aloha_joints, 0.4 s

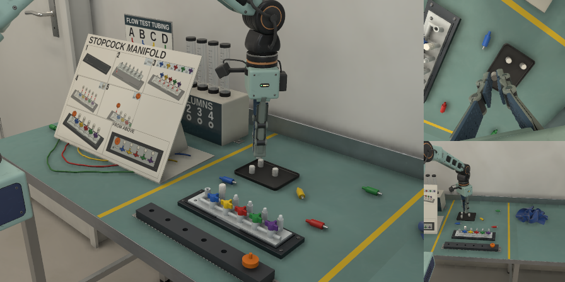R joints 5 49 -17 80 16 53 19, 596 -161 90, 0 0 -100, 70 71 0, 12. Torso joints 347. Base. Camera -179 -740 520, 67 62 -40, 68 -73 -1
[0.086, 0.861, -0.303, 1.391, 0.283, 0.933, 0.323, 0.09, 0.347, 0.000, 0.000, 0.000]

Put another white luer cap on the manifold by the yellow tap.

[0.247, 0.768, -0.104, 1.524, 0.095, 0.857, -0.443, 0.00, 0.347, 0.000, 0.000, 0.000]
